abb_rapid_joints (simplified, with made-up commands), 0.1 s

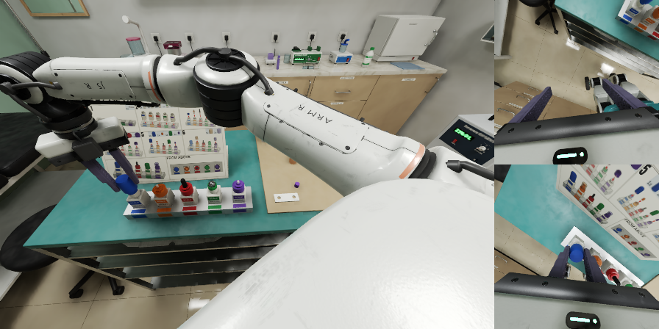R joints 100 -10 -98 44 -76 91 -125, 545 57 132, 0 -1 -100, -4 -100 1, 35. L joints 123 71 -91 121 116 -109 54, 330 310 250, 0 0 -100, 0 -100 0, 128. Torso joints 370. Base. Head -36 46. Camera 135 -47 480, 56 -41 -72, -59 -81 0
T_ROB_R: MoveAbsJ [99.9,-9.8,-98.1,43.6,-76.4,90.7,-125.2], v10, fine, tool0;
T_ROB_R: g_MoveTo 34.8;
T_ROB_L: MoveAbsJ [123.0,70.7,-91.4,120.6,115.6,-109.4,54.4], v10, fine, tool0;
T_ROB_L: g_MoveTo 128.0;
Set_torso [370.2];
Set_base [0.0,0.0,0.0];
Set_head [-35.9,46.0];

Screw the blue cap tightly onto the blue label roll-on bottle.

T_ROB_R: MoveAbsJ [98.6,-8.8,-98.6,45.6,-77.2,88.7,-124.3], v100, fine, tool0;
T_ROB_R: g_MoveTo 29.3;
Set_base [-0.2,0.0,0.0];
